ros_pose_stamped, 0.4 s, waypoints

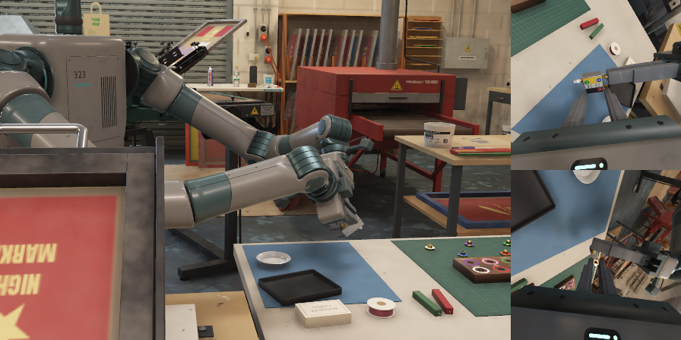R 741 110 132, 12 83 -55, -39 55 74, 13. L 709 136 90, 26 -56 -79, -11 -83 55, 40. Camera 1078 -1106 502, -42 88 -21, 90 43 2
right_pose: {position: {x: 0.7411, y: 0.1103, z: 0.1323}, orientation: {x: -0.149, y: 0.867, z: 0.453, w: 0.144}}
right_gripper: {position: 0.0133}
left_pose: {position: {x: 0.7088, y: 0.1362, z: 0.0898}, orientation: {x: 0.945, y: -0.014, z: 0.143, w: 0.293}}
left_gripper: {position: 0.0404}

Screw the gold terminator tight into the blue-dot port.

right_pose: {position: {x: 0.7407, y: 0.1102, z: 0.1321}, orientation: {x: -0.149, y: 0.867, z: 0.452, w: 0.144}}
right_gripper: {position: 0.0034}
left_pose: {position: {x: 0.7087, y: 0.1361, z: 0.0901}, orientation: {x: 0.945, y: -0.014, z: 0.144, w: 0.293}}
left_gripper: {position: 0.0009}
